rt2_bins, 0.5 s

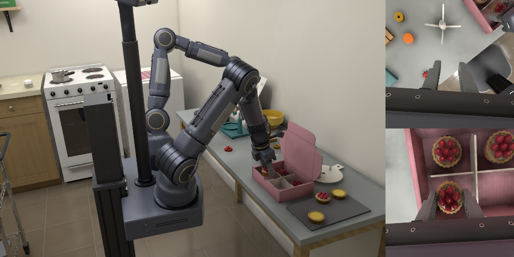R 474 -22 56, 26 2 -97, 9 -100 0, 43. L 456 187 242, 16 -13 -98, -64 -77 0, 30. Base. Camera -111 -1188 786, 21 90 -38, 97 -25 -5

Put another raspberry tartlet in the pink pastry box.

0 128 127 104 128 128 128 123 128 128 128 128 128 128 186 128 128 128
